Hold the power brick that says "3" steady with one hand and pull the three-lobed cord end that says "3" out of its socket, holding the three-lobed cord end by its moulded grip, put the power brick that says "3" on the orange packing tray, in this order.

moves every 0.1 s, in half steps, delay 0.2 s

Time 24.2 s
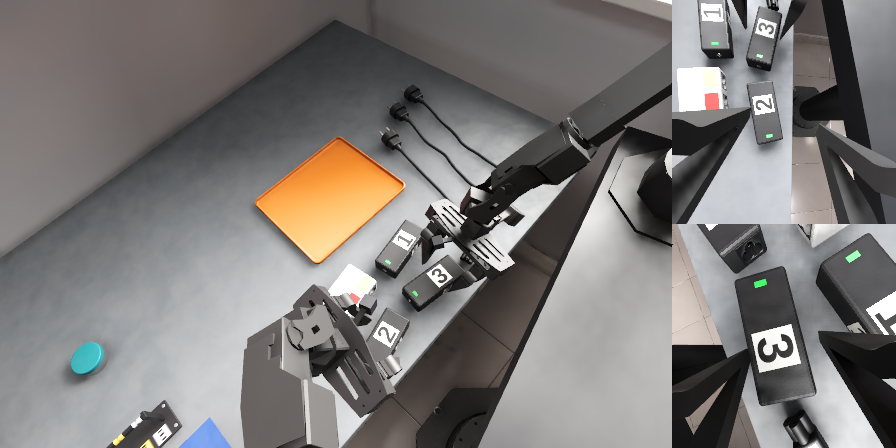C558 R522661317466590474439500580063 L497634284537591520551498414061

hold
hold
R499496496500500503490
R501498492500500503460
R501496492500500503460
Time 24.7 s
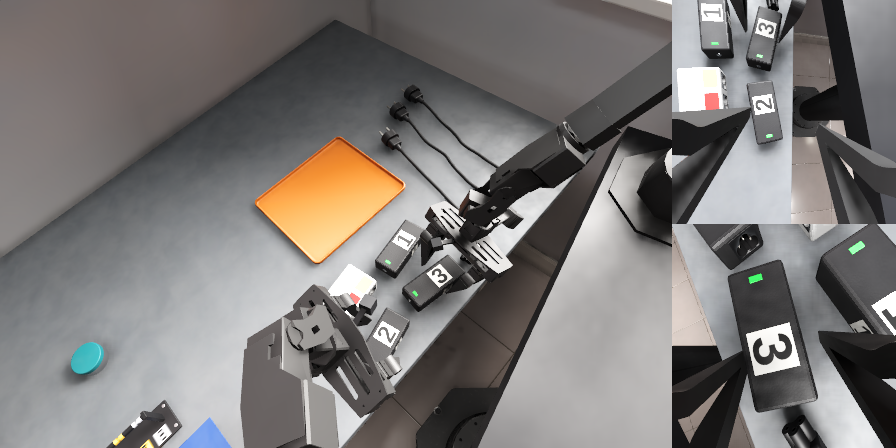C558 R522662317466590474440501580063 L497634284537591520551498414061

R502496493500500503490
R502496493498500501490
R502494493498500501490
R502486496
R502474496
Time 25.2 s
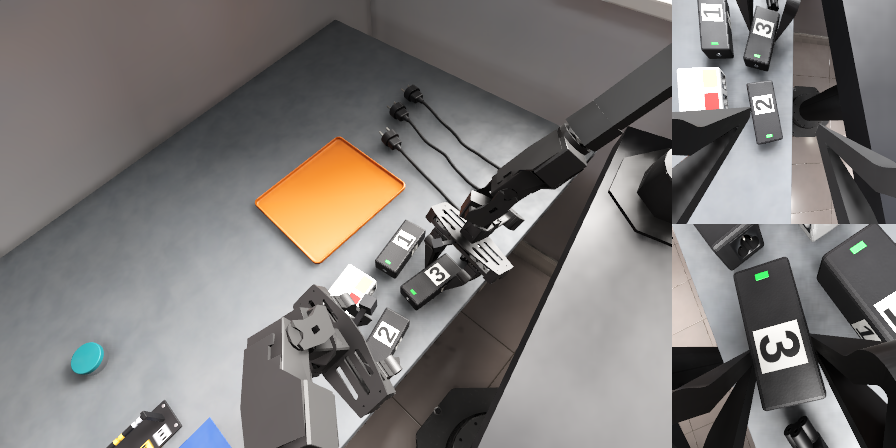C558 R522662317465590474440500580045 L497634284537591520551498414061

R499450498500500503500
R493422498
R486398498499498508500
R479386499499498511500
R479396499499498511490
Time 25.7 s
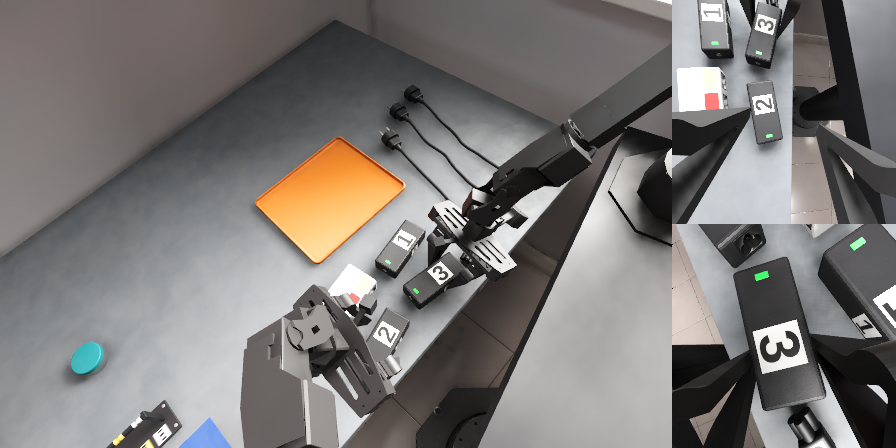C558 R524660317468591474441502581045 L497634284537591520551498414061

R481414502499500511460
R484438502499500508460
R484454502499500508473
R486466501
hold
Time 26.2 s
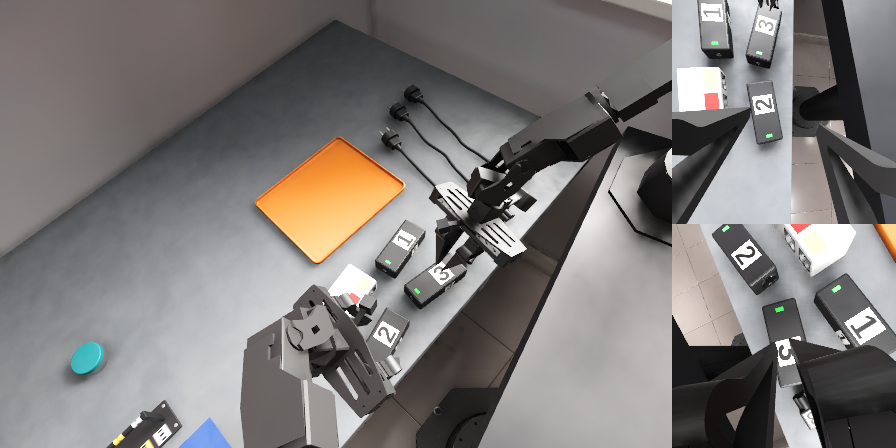C558 R523647317466590474441501580002 L497634284537591520551498414061

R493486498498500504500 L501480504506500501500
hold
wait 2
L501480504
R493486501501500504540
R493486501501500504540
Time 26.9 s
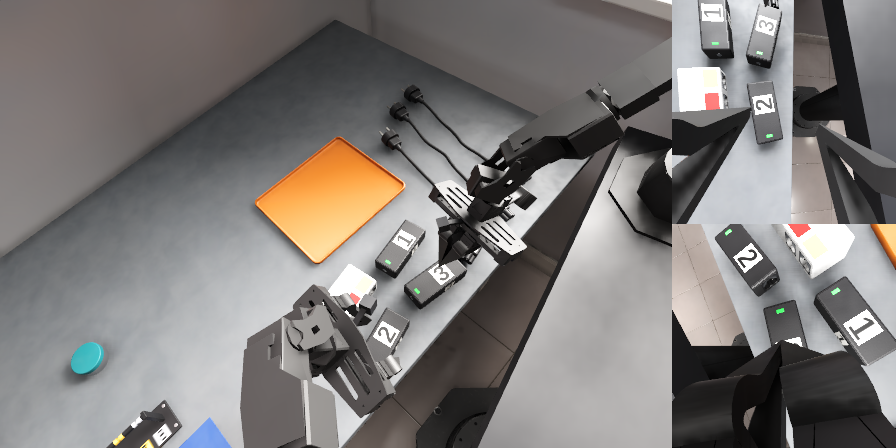C558 R523646317466590473440502580000 L497634284537591520551498414061

R493486501501500504540
R493486498498500504523
R493486498
hold
hold
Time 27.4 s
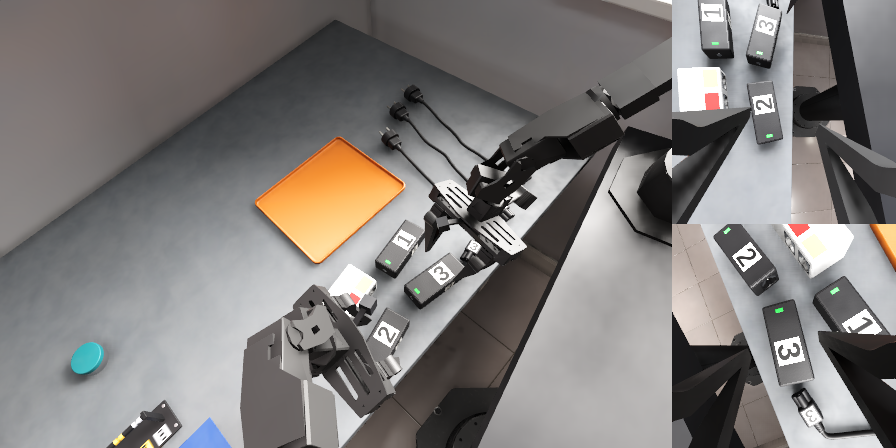C558 R523646317466590474440501580063 L497634284537591520551498414061

hold
R493494501
R494500502501502504500
R492514503
R494528502502502503500
R494540499
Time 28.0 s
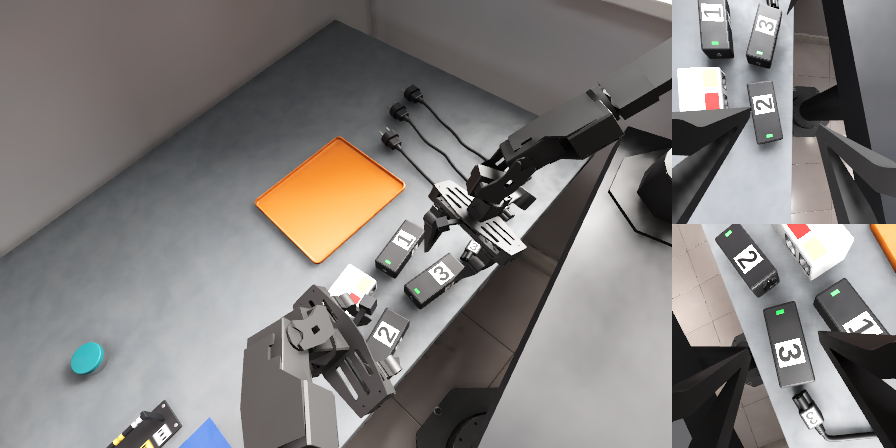C558 R522646317465590473440501580063 L497634284537591520551498414061

R496544498502500503500
R498546497
R499544498
R498538497
R496530498
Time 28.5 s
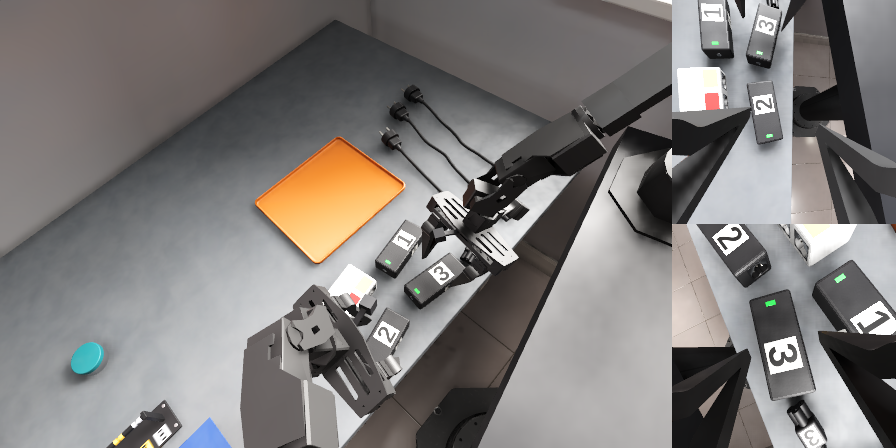C558 R522655317465590475440499580063 L497634284537591520551498414061

R496520498
R496514498
hold
hold
hold
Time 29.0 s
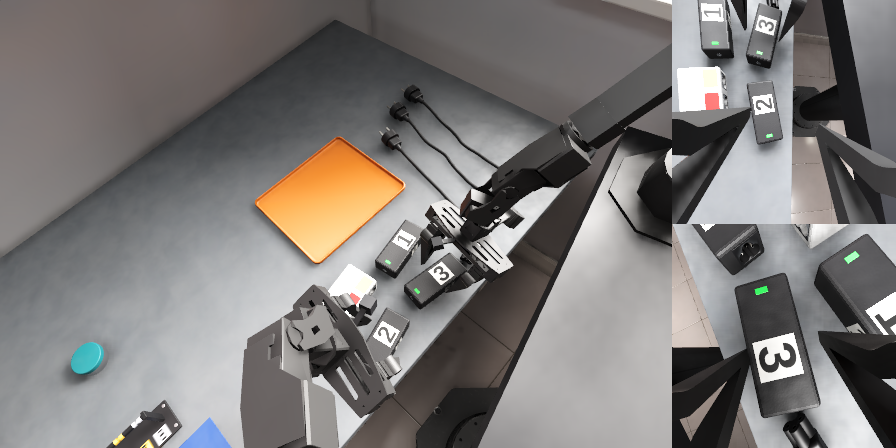C558 R522661317465590475440499580063 L497634284537591520551498414061

hold
R502500496500500503490
R504502492500500503460
R504502492500500503460
R503502495500500500490
R503502495500498500490
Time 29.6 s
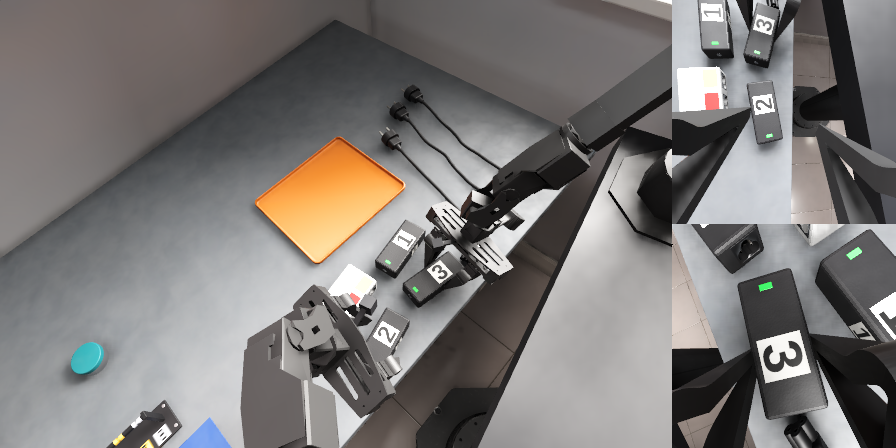C558 R522662317464590475441499581045 L497634284537591520551498414061

R503500495500498500490
R505494496
R505486496
R502470496
R499450496501498502500
R492424496499498506500
R483400495
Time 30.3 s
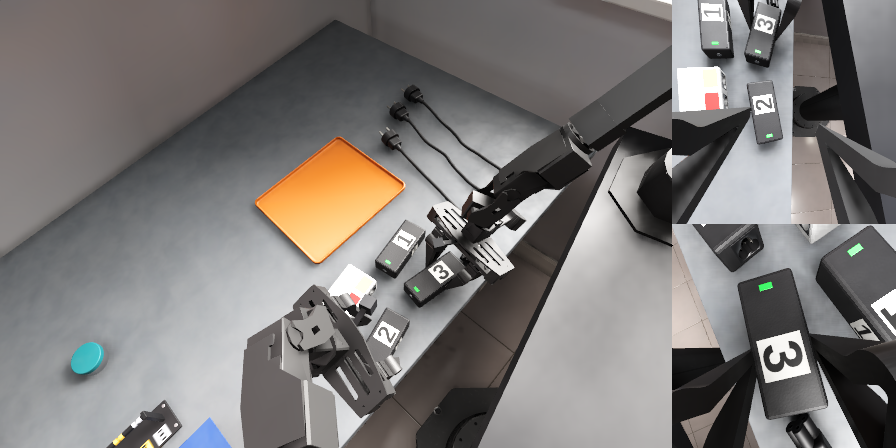C558 R523662317465590475441500581045 L497634284537591520551498414061

R476390496
R475396497
R476412499499500511500
R477426500
R480442500
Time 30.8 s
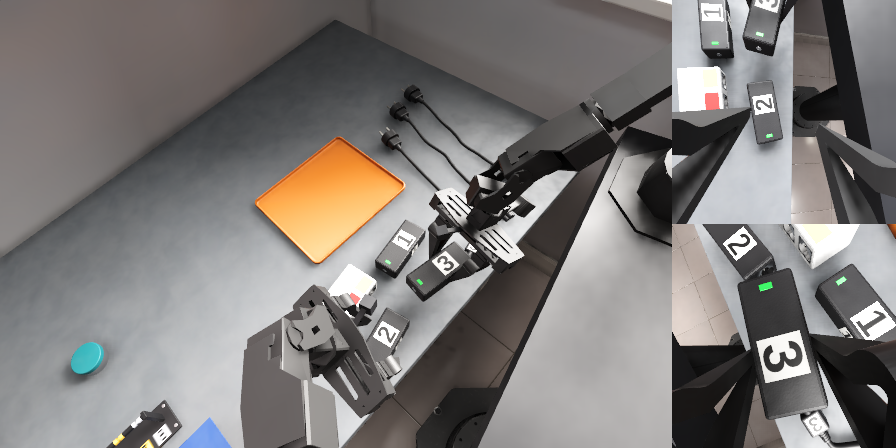C558 R523650317466591475441500581045 L497634284537591520551498414061

hold
hold
hold
R476460509
R468460520499498511500
R451462538
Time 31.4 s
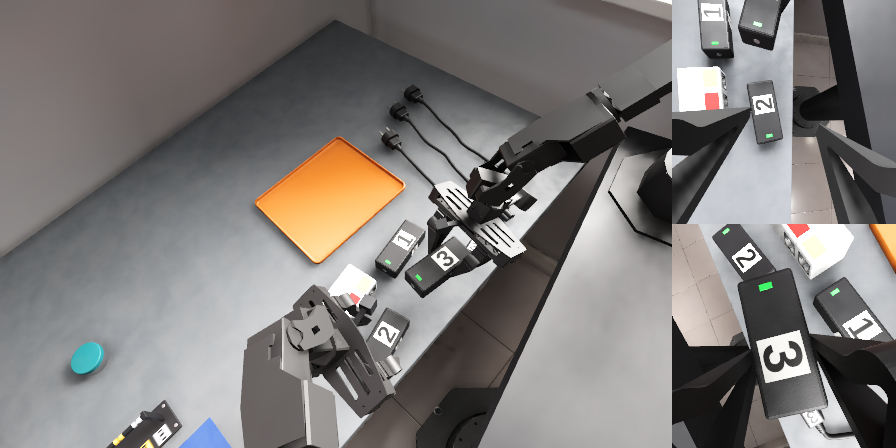C558 R522646317466591475441500581045 L497634284537591520551498414061

R435468556497498510500
R420476576497498505500
R409484592498496504500
R404484601498496504500
R402486602498496504500
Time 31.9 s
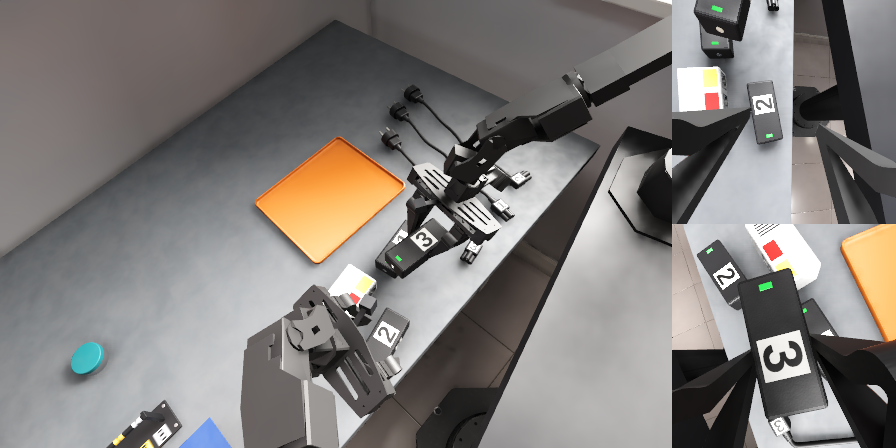C558 R513644326465590474438498578045 L497634284537591520551498414061

R402484605498496504500
R402486605498494504500
R408490603499494506500
R415500600499496506500
R427510588499496506500
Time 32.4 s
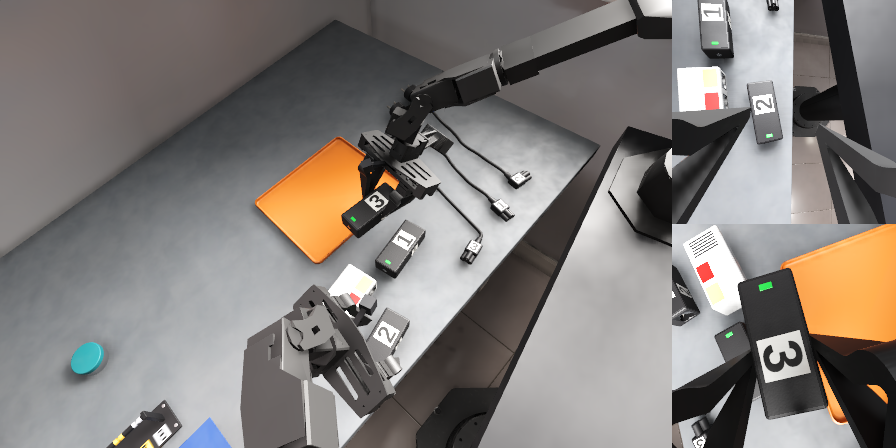C558 R495645346467590472435499576045 L497634284537591520551498414061

R434520575
R443528557498496504500
R451532544
R462532530500498503500
R474528518
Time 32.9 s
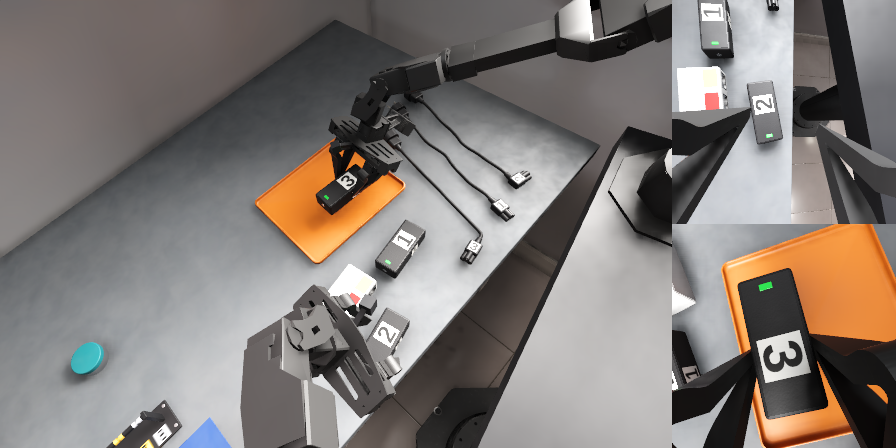C558 R483653362468590471432500574045 L497634284537591520551498414061

R482522509
R487514506
R485504504
R488502504
R491502505
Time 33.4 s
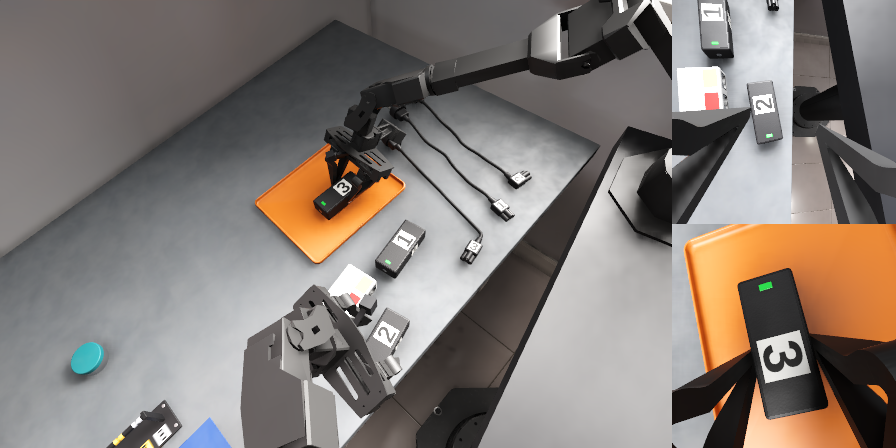C558 R480661365469590470432500573045 L497634284537591520551498414061

hold
hold
R495502504501498502521
hold
hold
R492488503502500503500
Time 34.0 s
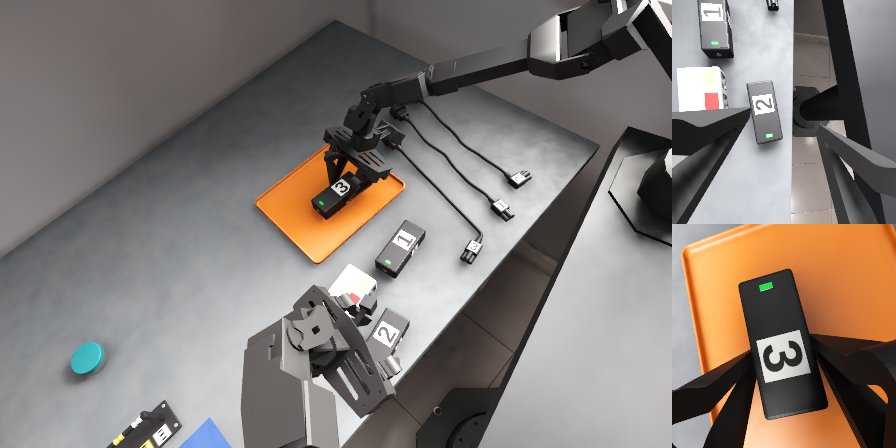C558 R480661365467590470432500574047 L497634284537591520551498414061

R492486503
R491478505
R491466505
R492442503502500506500
R491416502502500509500
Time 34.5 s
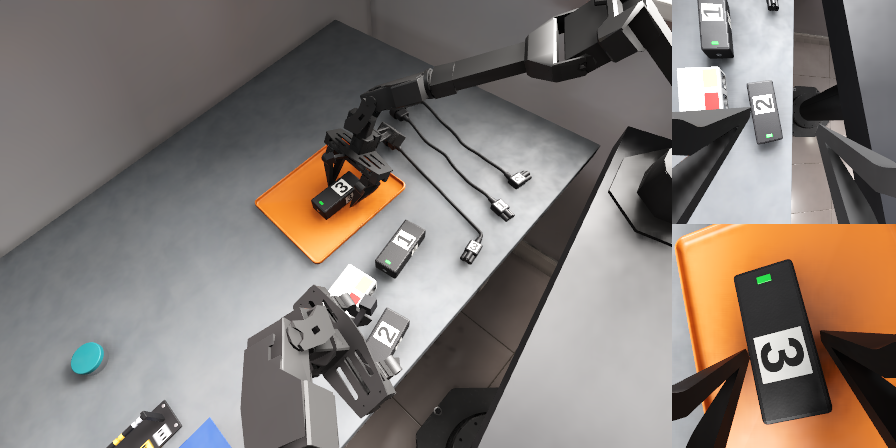C558 R480663365469590470432501574066 L497634284537591520551498414061

R492384506501500512500
R496356511
R505346516
R511346524503502513500
R512352529
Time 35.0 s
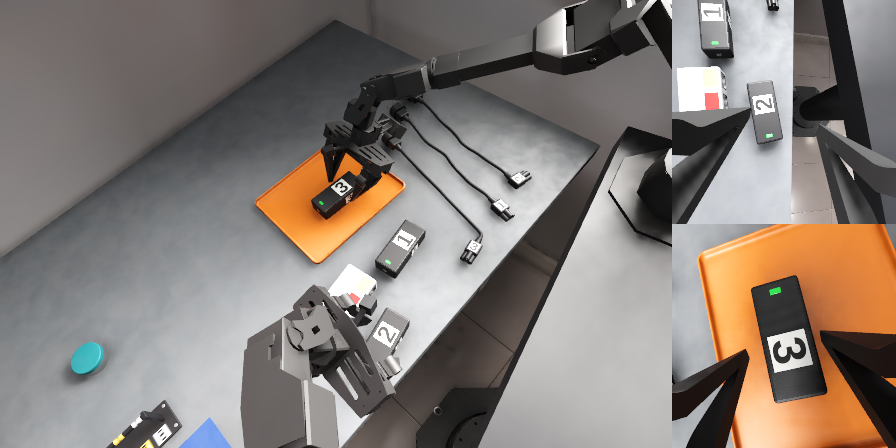C558 R481656364470590470432502573066 L497634284537591520551498414061

R514364527
R512388521
R507406515
R500424510
hold
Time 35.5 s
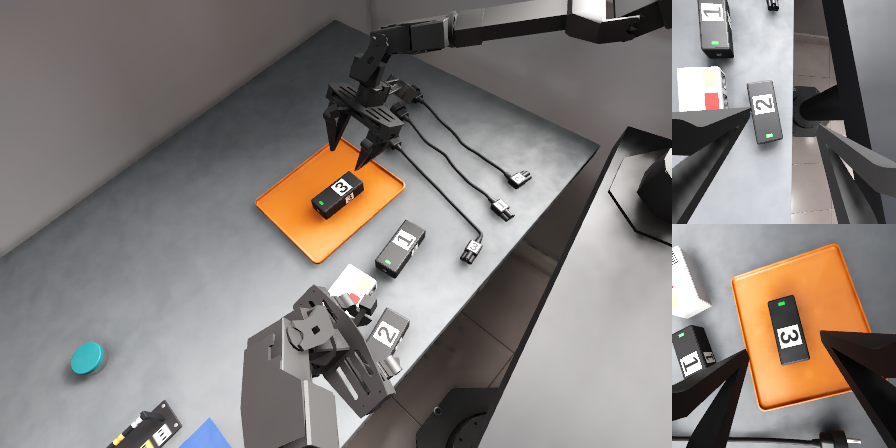C558 R485637369468590470432501574066 L497634284537591520551498414061

R494444505
hold
hold
hold
hold
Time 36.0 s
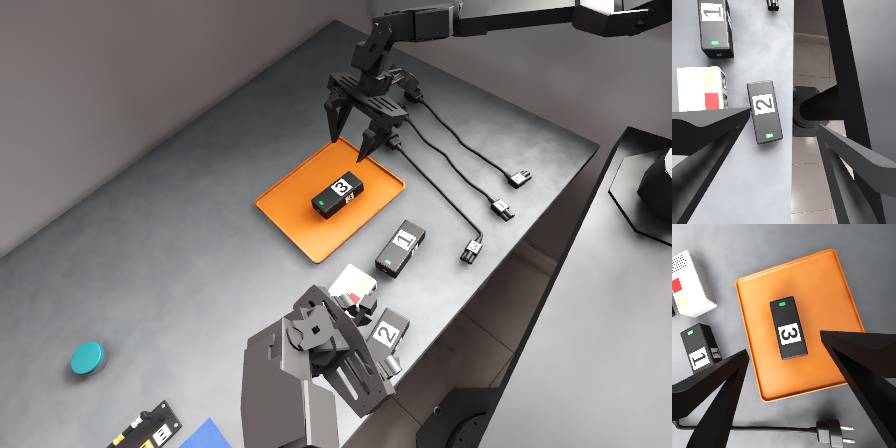C558 R486634369468590470432501573066 L497634284537591520551498414061

hold
hold
hold
hold
hold
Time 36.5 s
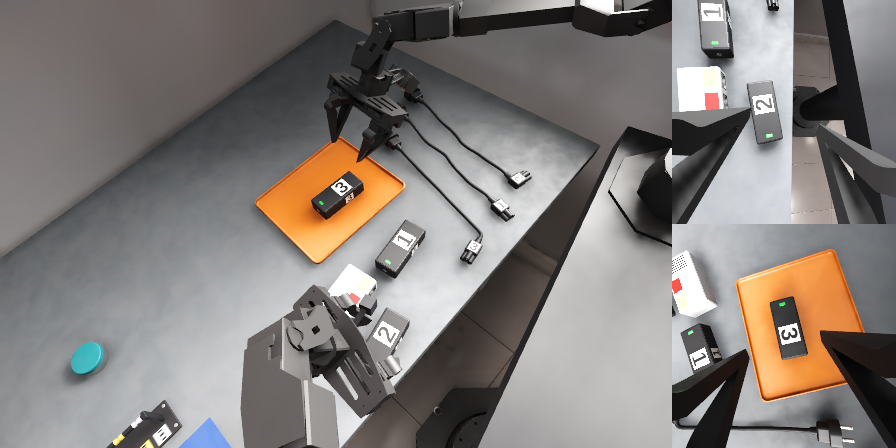C558 R486634369468590470432501573066 L497634284537591520551498414061

hold
hold
hold
hold
hold
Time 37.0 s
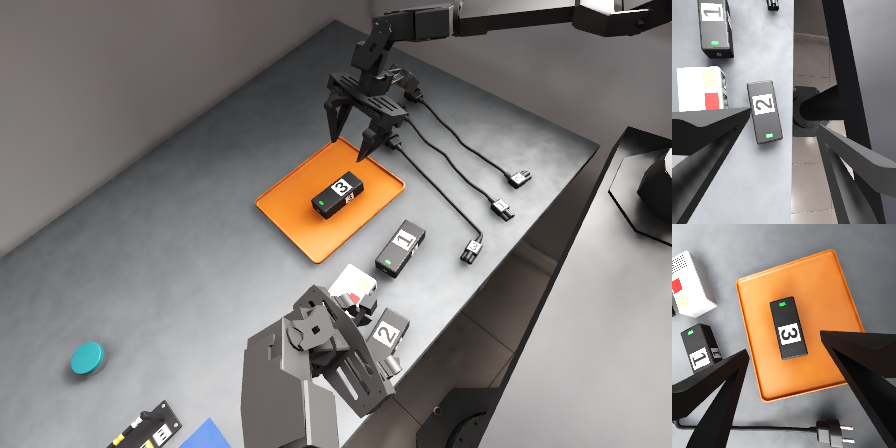C558 R486634369468590470432501573066 L497634284537591520551498414061

done
